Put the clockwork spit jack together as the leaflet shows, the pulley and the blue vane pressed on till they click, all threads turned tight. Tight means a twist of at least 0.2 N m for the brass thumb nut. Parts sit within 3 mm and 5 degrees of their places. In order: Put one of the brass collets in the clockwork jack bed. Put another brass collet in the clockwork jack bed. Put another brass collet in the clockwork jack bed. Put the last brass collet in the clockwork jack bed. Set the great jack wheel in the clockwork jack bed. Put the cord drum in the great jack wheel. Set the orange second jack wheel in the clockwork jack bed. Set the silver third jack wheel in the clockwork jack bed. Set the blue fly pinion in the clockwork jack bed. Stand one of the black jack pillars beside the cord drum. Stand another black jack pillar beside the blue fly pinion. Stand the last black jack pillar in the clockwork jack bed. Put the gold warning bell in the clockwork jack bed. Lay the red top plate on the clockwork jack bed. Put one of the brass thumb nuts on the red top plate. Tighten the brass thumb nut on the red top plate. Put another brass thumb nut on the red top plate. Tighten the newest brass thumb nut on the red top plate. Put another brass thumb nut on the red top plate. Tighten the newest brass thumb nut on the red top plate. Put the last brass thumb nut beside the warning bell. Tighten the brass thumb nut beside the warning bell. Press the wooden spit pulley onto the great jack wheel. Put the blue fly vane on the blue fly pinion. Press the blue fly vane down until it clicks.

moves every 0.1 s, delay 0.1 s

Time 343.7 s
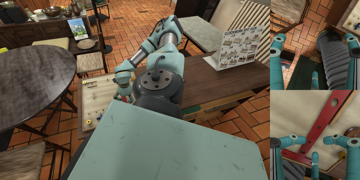C553 R485655349500600500596500529045t500468635i526515634m474515634e537556372 L385570258500600500534500594142t500582647i571459647m429459647e391518187 E429553

R500520499
R500514499i502501500m498501500
hold
hold
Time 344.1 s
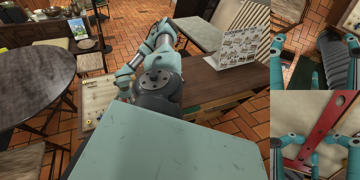C553 R485662349500600500596500528050t500466634i528516634m472516634e533558373 L385571258500600500534500594142t500582647i571459647m429459647e391518188 E429553

R501501499t500500501
Ri501500501
Rt500505499i497498499m503498499
Ri496497499m504497499
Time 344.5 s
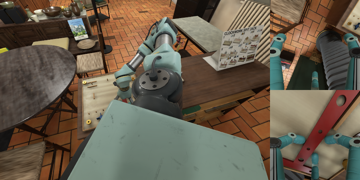C553 R485662349500600500596500529050t500467634i529517634m472517634e533558374 L385570258500600500534500594142t500582647i571459647m429459647e391518188 E429553

hold
R501501499500500501500t500497501i495497500m505497500
Rt500497501i496498500
R501500499499500502500i496498500m504498500
